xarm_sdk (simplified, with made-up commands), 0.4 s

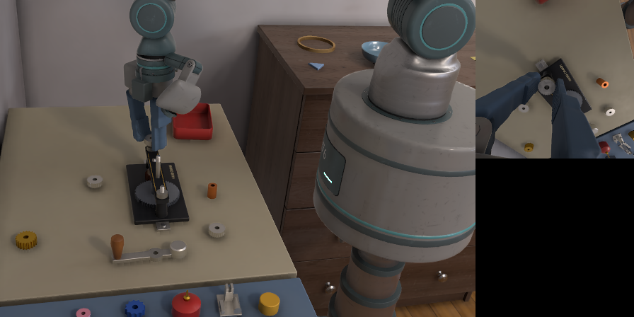R 509 8 72, -5 4 -100, -73 68 7, 27. Base. Camera 523 991 652, -15 -84 -52, -99 11 10
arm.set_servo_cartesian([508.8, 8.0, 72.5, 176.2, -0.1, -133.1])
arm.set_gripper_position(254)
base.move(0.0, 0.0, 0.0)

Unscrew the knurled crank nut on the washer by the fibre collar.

arm.set_servo_cartesian([505.4, -2.5, 73.3, 176.2, 0.0, -81.3])
arm.set_gripper_position(180)
